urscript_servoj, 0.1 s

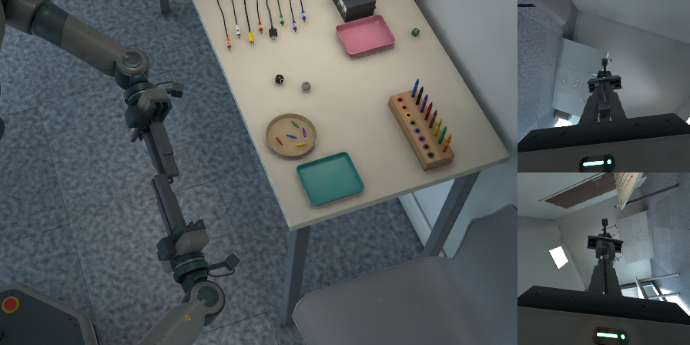R joints 65 -13 -95 62 -8 60 9, 355 387 205, -71 69 12, -37 -23 -90, 5. L joints 114 130 -133 126 155 -40 18, 359 415 196, 71 -69 -11, 37 23 90, 20. Torso joints 667. Camera 842 -243 1540, -21 47 -86, 91 42 1
servoj([1.1385, -0.2293, -1.6542, 1.0846, -0.1436, 1.0456, 0.1593]) # right
rq_move(246) # right
servoj([1.9823, 2.2702, -2.3127, 2.1958, 2.7019, -0.7033, 0.3116]) # left
rq_move(216) # left
set_torso([0.667])

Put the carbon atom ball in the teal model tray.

rq_move(255) # right
servoj([1.9726, 2.2926, -2.2592, 2.1546, 2.6748, -0.7790, 0.3771]) # left
rq_move(176) # left
